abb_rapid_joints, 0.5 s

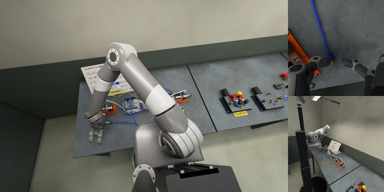R joints -27 69 41 112 -105 37 -36, 278 454 46, 3 15 -99, -95 31 2, 27, tips 0 -26 158, 30 124 158, 0 24 160, -30 125 157. Torso joints 981. Base. Head -7 62. Camera 4 149 981, 47 -6 -88, -13 -99 0
MoveAbsJ [-26.9,68.8,40.5,111.9,-105.1,37.3,-35.7], vmax, fine, tool0;
g_MoveTo 27.3;
Set_thumb [0.0,-26.4,157.9];
Set_index [30.3,124.1,157.6];
Set_middle [0.0,24.3,160.0];
Set_ring [-30.3,125.0,156.7];
Set_torso [980.6];
Set_base [0.0,0.0,0.0];
Set_head [-7.3,62.0];

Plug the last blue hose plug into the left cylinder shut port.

MoveAbsJ [-26.8,69.7,40.6,107.0,-98.0,36.9,-48.8], vmax, fine, tool0;
g_MoveTo 27.8;
Set_thumb [0.0,-26.6,158.2];
Set_index [30.3,124.4,156.3];
Set_middle [0.0,24.2,159.9];
Set_ring [-30.3,125.1,157.0];
Set_head [-7.5,61.9];
